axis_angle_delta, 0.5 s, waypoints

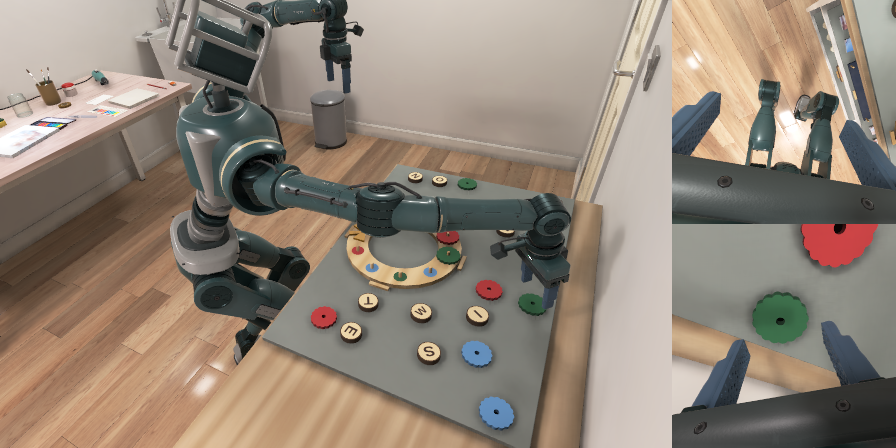R 501 -639 63, 14 -2 -99, 20 98 1, 67. L 397 127 294, 0 0 -100, 0 -100 0, 110. Base. Camera -98 -1064 760, 28 74 -62, 91 -40 -7

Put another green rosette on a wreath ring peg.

right position: -0.2 0.0 -3.4; rotation: -0.98 -0.20 -0.01 0.1
left position: 0.0 0.0 0.0
base: 0.0 0.0 0.0
